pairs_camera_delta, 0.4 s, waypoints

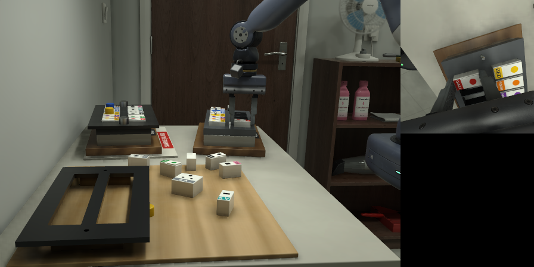R 114 -37 1115, -2 97 23, -100 -3 4, 44. Base. Camera 308, 2 -97 -23

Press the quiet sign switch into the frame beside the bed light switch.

position x=+0 y=+16 z=+5 rotation rx=+0.2 ry=+0.0 rz=+0.0 grip=-11 | base forward=+0 left=+0 turn_left=+0.0
